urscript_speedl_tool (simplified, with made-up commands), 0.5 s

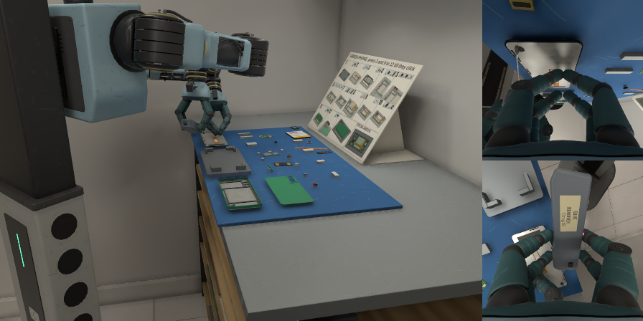R -146 327 1249, -6 97 -25, -99 -2 13, 32, tips 19 -19 130, 19 29 131, -19 32 133, -19 -21 131. L -80 359 1318, 13 76 -63, 98 -1 19, 0, tips 18 8 130, 19 -6 129, -19 -8 131, -19 9 131. Base. Camera 401, 0 33 94, 100 1 0

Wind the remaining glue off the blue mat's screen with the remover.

right: speedl(in_tool([0.018, 0.010, -0.002, 0.00, 0.00, 0.00]), a=5)
right: rq_move(217)
right: set_thumb([0.000, 0.000, 0.000])
right: set_index([0.000, 0.000, 0.000])
right: set_middle([0.000, 0.000, 0.000])
right: set_ring([0.000, 0.000, 0.000])
left: speedl(in_tool([0.000, 0.000, 0.000, 0.00, 0.00, 0.00]), a=5)
left: rq_move(251)
left: set_thumb([0.000, 0.000, 0.000])
left: set_index([0.000, 0.000, 0.000])
left: set_middle([0.000, 0.000, 0.000])
left: set_ring([0.000, 0.000, 0.000])
set_base([0.000, 0.000, 0.000])
